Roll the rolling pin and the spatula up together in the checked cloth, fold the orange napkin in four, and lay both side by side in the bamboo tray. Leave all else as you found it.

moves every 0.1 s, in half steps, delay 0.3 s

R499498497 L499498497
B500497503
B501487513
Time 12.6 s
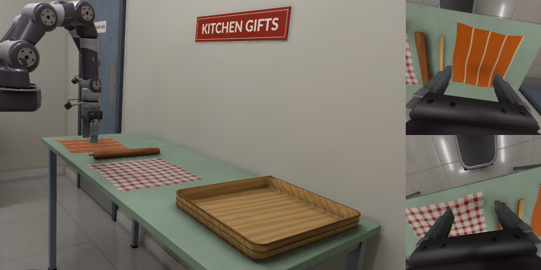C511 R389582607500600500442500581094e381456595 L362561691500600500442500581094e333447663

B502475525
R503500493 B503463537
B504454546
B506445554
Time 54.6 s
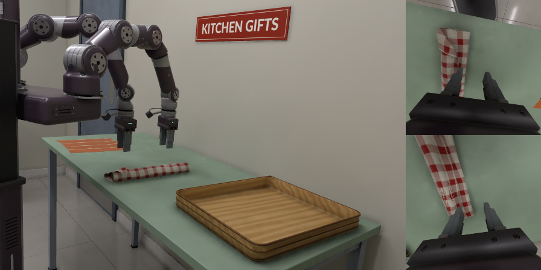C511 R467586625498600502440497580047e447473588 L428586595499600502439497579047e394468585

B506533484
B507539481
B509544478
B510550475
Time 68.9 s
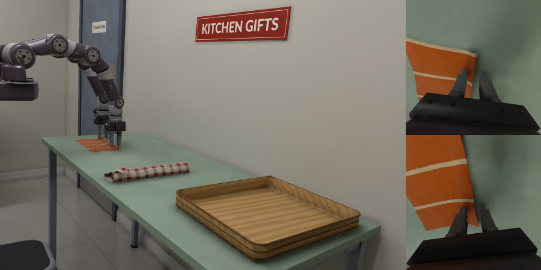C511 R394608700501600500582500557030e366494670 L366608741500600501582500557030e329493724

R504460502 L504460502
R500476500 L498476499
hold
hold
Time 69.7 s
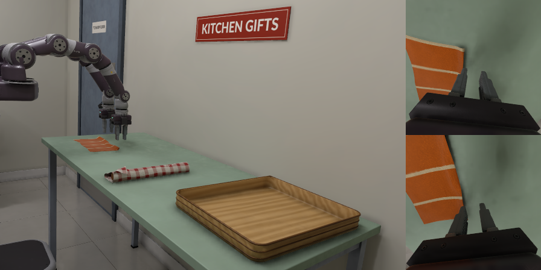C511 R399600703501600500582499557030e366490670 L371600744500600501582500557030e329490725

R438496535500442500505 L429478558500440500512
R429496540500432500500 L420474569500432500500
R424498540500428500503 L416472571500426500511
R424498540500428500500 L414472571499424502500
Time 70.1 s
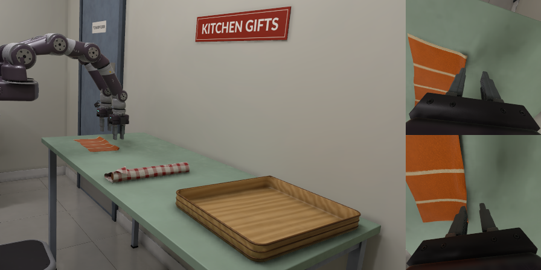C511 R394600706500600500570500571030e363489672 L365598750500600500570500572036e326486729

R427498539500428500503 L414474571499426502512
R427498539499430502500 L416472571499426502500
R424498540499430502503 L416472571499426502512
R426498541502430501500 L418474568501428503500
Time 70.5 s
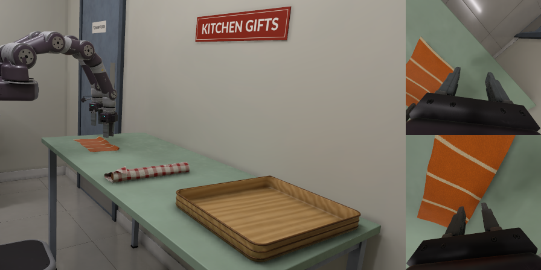C511 R378599715501600500524500597038e354487678 L347592765501600500522500598059e316478739

R427498539502434501503 L423476561501434503511
R430502536499448502500 L443480546500450500500
R436506534499464502500 L464486530500468500500
R442510530502480501500 L483492514501484503500
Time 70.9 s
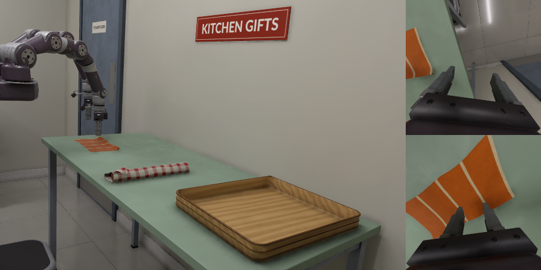C511 R361599724501600500470500595044e344487684 L329587780501600499467501594083e303472749

R450510527
R463508518
R476504509
R487500505
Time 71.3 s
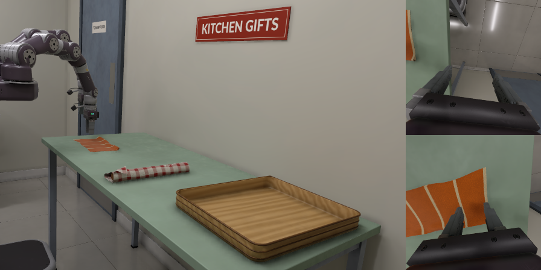C511 R347601732500600500443501582047e334490689 L320584788501600499443501582094e297471753

hold
R499498497
hold
hold
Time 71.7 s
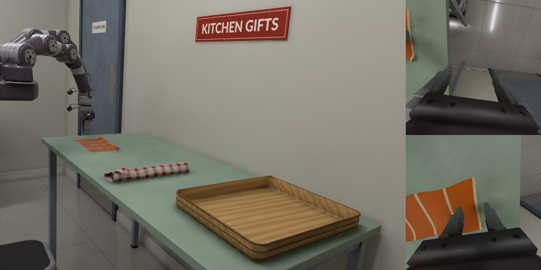C511 R341602735500600500443500582047e331493690 L320584788500600499443500582094e297471753

hold
L499496497
R502498496 L501496498
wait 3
R498506495498498499500
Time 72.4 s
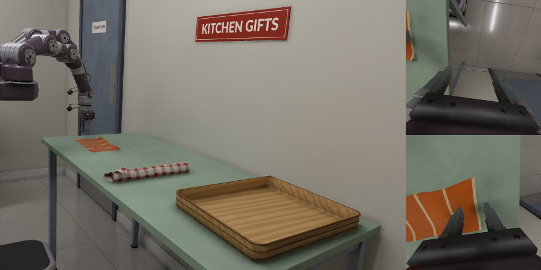C511 R341602735500600500443500582047e331493690 L320584788500600499443500582094e297471753

R499516493496498498500
R499526493496498498500
R498532495496498498500
R498530495
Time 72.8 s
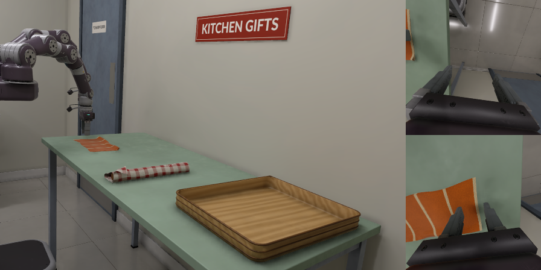C511 R341604735500600499443501582047e331493690 L320584788500600499443500582094e297471753

R498522495
R499512497
R499506497
R499508497
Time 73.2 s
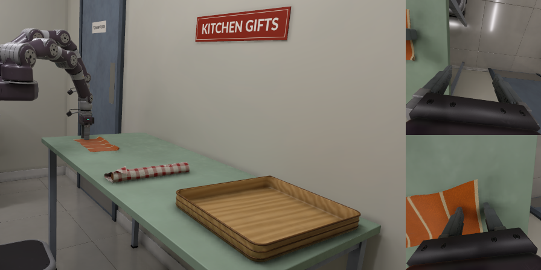C511 R341610734501600497442504581047e330500691 L320584788500600499443500582094e297471753

hold
hold
R499506497500500500460
R497504497500500500460
R498504495498500499462
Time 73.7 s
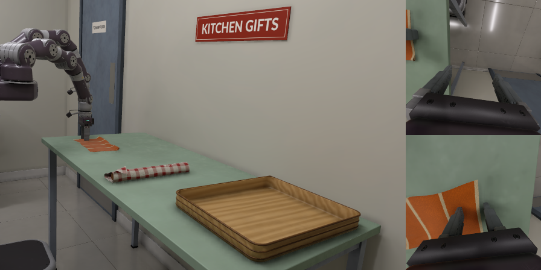C511 R341611734501600497442503581046e330501691 L320584788500600500443500582094e297471753

hold
L500496496
hold
hold
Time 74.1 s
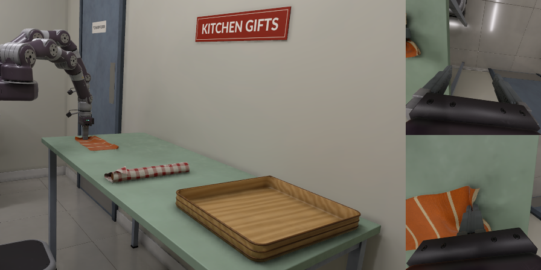C511 R341611735502600497442503581002e330501691 L320584788500600499443500582094e297471753

hold
R502492492502498501500
R504478486503498503500
R512458479503498503500
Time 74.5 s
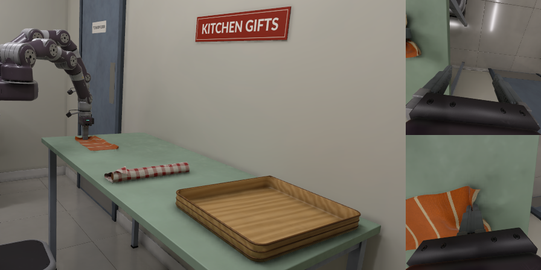C511 R341611735502600497442503581002e330501691 L320584788500600499443500582094e297471752

R521444470504496502500
R530448459504496502500
R537458449503498503500
R541468444507500508500
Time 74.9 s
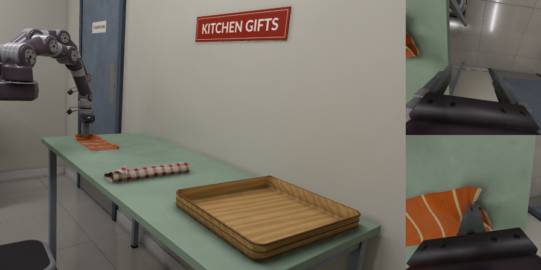C511 R343605732500600500440501580002e331495690 L320584788500600499443500582094e297471752

R544478443513500510500
R546486440515500511500
R544492439516500512500
R541500440519500516500
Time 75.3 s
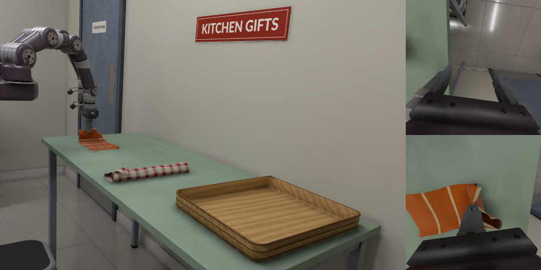C511 R351597721496600505440493579002e338482684 L320584788500600499443500582094e297471752

R540508442523500517500
R540514446525500518500
R536516451524500515500
R527512460519500511500
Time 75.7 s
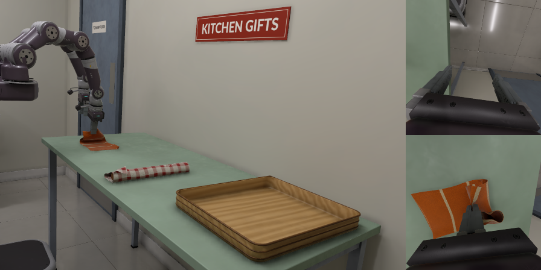C511 R361596709485597518442476578002e350478673 L320584788500600499443500582094e297471752

R519508473514500509500
R509504486
R503500495502498501500
hold
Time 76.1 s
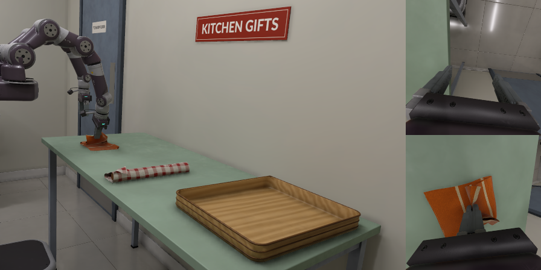C511 R368599699475591534446458573002e360484660 L320584788500600499443500582094e297471753

hold
hold
hold
R506504487506502505500
R514512474514502509500
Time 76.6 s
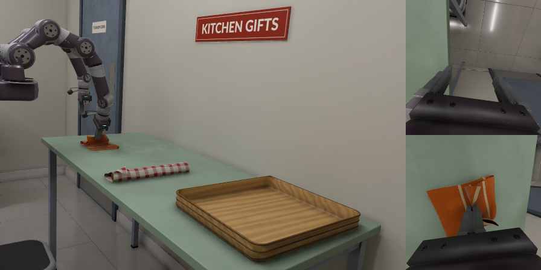C511 R369600699473590535446456572002e362485658 L320584788500600499443500582094e297471753

R524520463516500512500
R529524456516500512500
R525522461512502508500
R517518473
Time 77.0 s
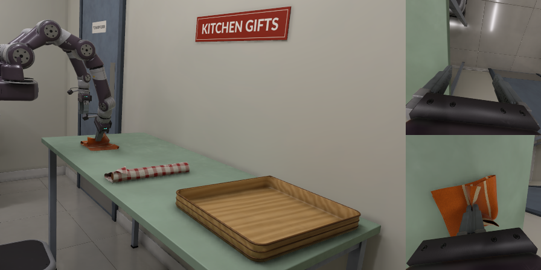C511 R372601695469586540448449569002e364488654 L320584788500600499443500582094e297471753

R507508485
R500500496500500500513
R498498499
hold
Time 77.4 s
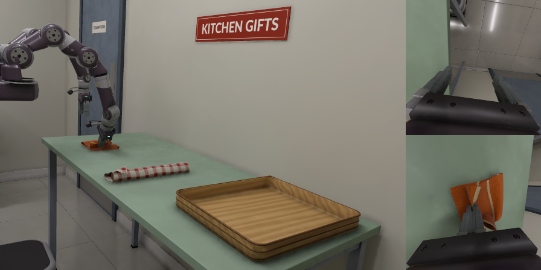C511 R377606688465582546452442566002e371496647 L320584787500600500443500582094e297471753

hold
R499498497499500497515
R504498491495500496500
R511500481490500493500
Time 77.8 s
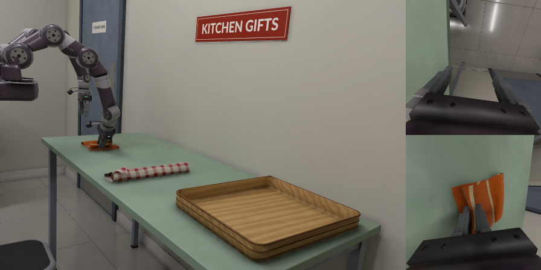C511 R377606688465581546452442566015e371496646 L320584788500600499443500582094e297471753

R521506468475500482500
R526510459459500470500
R527510455450500466500
R529506456450500466500
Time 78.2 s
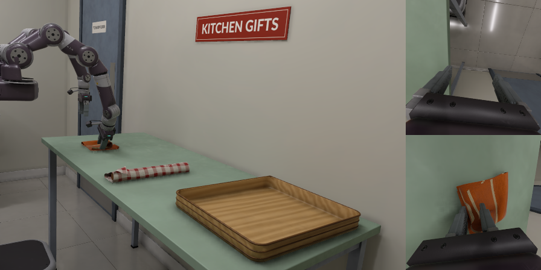C511 R379607685469586541449449569030e371495646 L320584788500600499443500582094e297471753

R528490464461500471500
R522470473474498479500
R514460480487498490500 L499498497
R506456487495500496500
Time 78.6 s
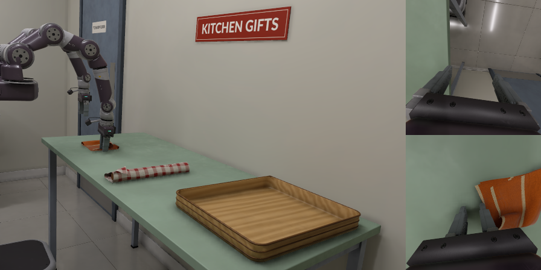C511 R385608676492599509441488580030e369487654 L320584788500600500443500582094e297471752

R501472494
R499490497
hold
hold
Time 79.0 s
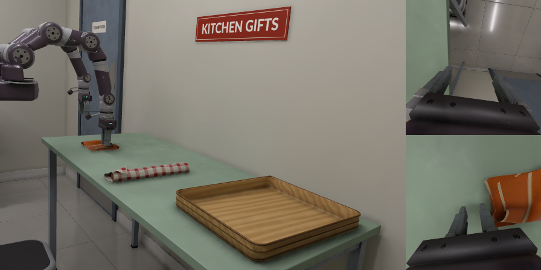C511 R388600673500600501440499580030e368479657 L320584788500600499443500582094e297471753

hold
hold
R487498509
R475498526500500500496
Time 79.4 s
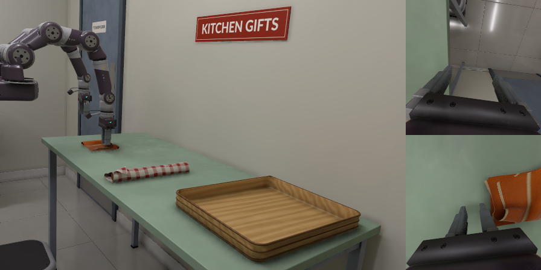C511 R388600673500600500440499580030e368478657 L320584788500600499443500582094e297471753

R461498541
R451498552500502500495
R448500555
R451506552500502500500
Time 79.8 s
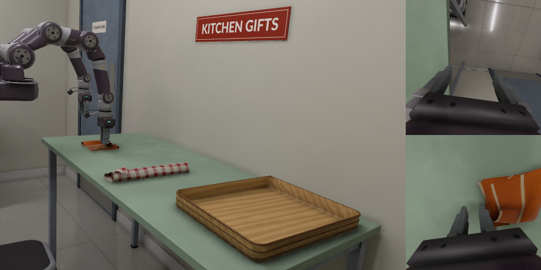C511 R385600677500600500440500580026e366478659 L320584788500600500443500582094e297471753

R463518542
R479528532
R498528523
R513518519
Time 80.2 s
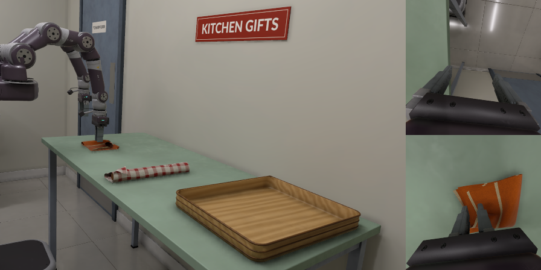C511 R374601689500600499441501581021e358478668 L320584788500600499443500582094e297471753

R526508516
R534502513
R537500511
R536502508
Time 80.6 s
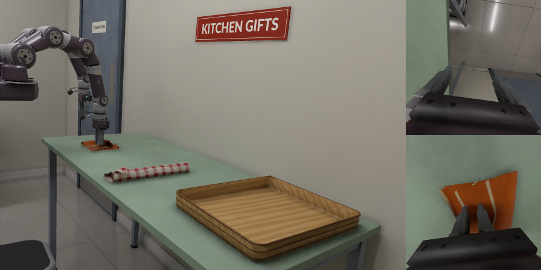C511 R374607694500600499441500581021e357485672 L320584788500600499443500582094e297471753

R539502507501500498497
R539502507
R537502506
R538504504
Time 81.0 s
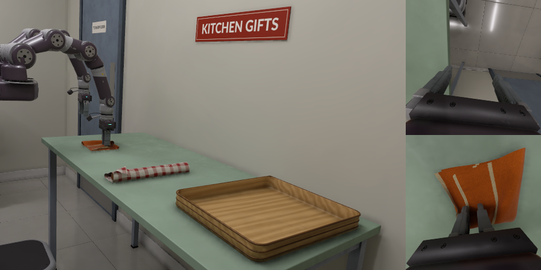C511 R382607697500600499441500581021e360488671 L320584788500600499443500582094e297471753

R538502504
R538500504
R538496504
R535492505
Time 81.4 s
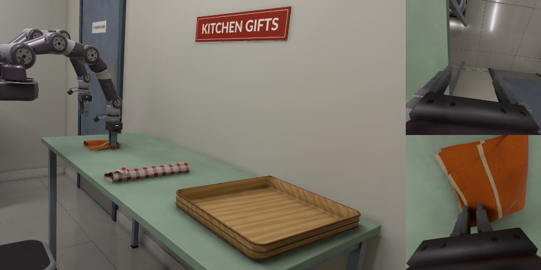C511 R391608699500600500441500581018e364493670 L320584788500600499443500582094e297471753

R527476504
R519460502
R513458501
R506466501
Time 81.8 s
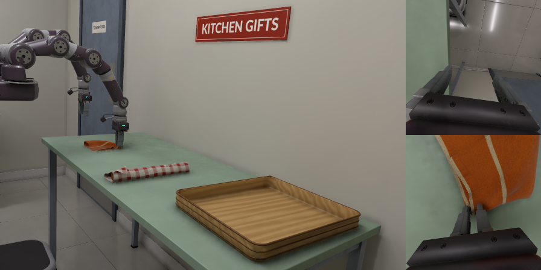C511 R399607701500600500441500581018e367497669 L320584788500600499443500582094e297471753

R502480501
R499494497
R499498497
hold
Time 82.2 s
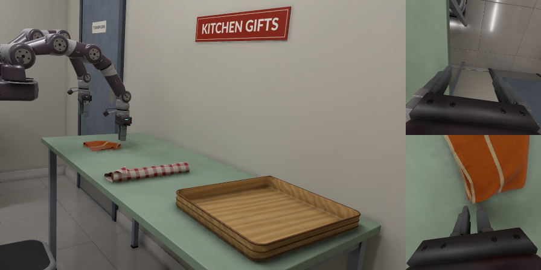C511 R402599702501600500441500581018e367491668 L320584788500600499443500582094e297471753

R496498498
R483498503500498500500
R465498510500496500509
R436496519500492500500
R410498527502490501515
R402498532502490501500
